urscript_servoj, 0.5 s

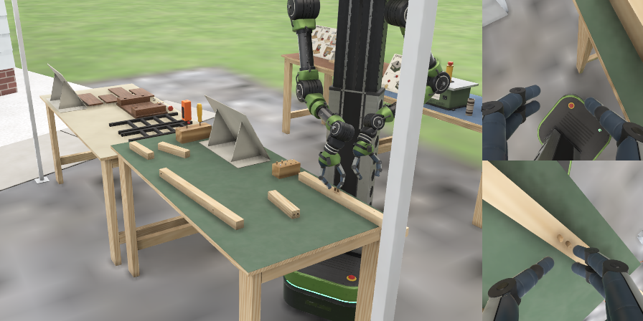R joints -46 11 71 -25 -91 -57, 415 89 873, 2 25 -97, -28 93 24, 24, tips 0 -20 146, 12 23 152, -12 19 147. L joints -40 -41 110 -15 -35 164, 240 187 873, 23 35 -91, 56 -81 -17, 59, tips 0 38 145, 12 -38 147, -12 -38 146. Torso joints 810. Base. Camera 2384 701 1815, -81 -44 -38, -47 88 0
servoj([-0.7994, 0.1945, 1.2378, -0.4374, -1.5945, -0.9968]) # right
rq_move(207) # right
set_thumb([0.000, -0.020, 0.146]) # right
set_index([0.012, 0.023, 0.152]) # right
set_middle([-0.012, 0.019, 0.147]) # right
servoj([-0.6945, -0.7159, 1.9263, -0.2703, -0.6121, 2.8699]) # left
rq_move(135) # left
set_thumb([0.000, 0.038, 0.145]) # left
set_index([0.012, -0.038, 0.147]) # left
set_middle([-0.012, -0.038, 0.146]) # left
set_torso([0.810])
set_base([0.000, 0.000, 0.0000])

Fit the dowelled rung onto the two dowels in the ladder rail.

servoj([-0.6577, 0.2249, 1.3400, -0.5694, -1.5478, -1.4514]) # right
rq_move(134) # right
set_thumb([0.000, -0.039, 0.146]) # right
set_index([0.012, 0.038, 0.147]) # right
set_middle([-0.012, 0.038, 0.147]) # right
servoj([-0.6911, -0.7148, 1.9240, -0.2670, -0.6105, 2.8647]) # left
rq_move(134) # left
set_thumb([0.000, 0.039, 0.145]) # left
set_torso([0.811])
set_base([0.000, 0.000, 0.0002])
